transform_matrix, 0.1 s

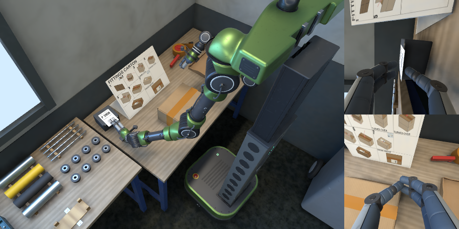R 539 -67 252, 45 21 -87, 42 -91 0, 0, tips 0 -4 145, 12 5 146, -12 4 146. L 594 455 78, 100 1 -7, -7 0 -100, 16, tips 0 16 144, 12 -17 146, -12 -18 146. Base. Camera -245 797 1368, 41 -41 -82, -70 -71 1
right matrix: 0.784 0.423 0.454 0.539 0.369 -0.906 0.208 -0.067 0.499 0.004 -0.866 0.252; gripper: 0.000; thumb: 0.000 -0.004 0.145; index: 0.012 0.005 0.146; middle: -0.012 0.004 0.146
left matrix: 0.007 -0.071 0.997 0.594 -1.000 0.001 0.007 0.455 -0.002 -0.997 -0.071 0.078; gripper: 0.016; thumb: 0.000 0.016 0.144; index: 0.012 -0.017 0.146; middle: -0.012 -0.018 0.146
base: 0.000 0.000 0.000

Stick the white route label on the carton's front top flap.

right matrix: 0.784 0.423 0.454 0.538 0.368 -0.906 0.210 -0.067 0.500 0.003 -0.866 0.252; thumb: 0.000 -0.002 0.144; index: 0.012 0.004 0.146; middle: -0.012 0.001 0.145
left matrix: 0.007 -0.075 0.997 0.611 -1.000 0.001 0.007 0.455 -0.002 -0.997 -0.075 0.077; gripper: 0.013; thumb: 0.000 0.016 0.145; index: 0.012 -0.016 0.145; middle: -0.012 -0.017 0.145
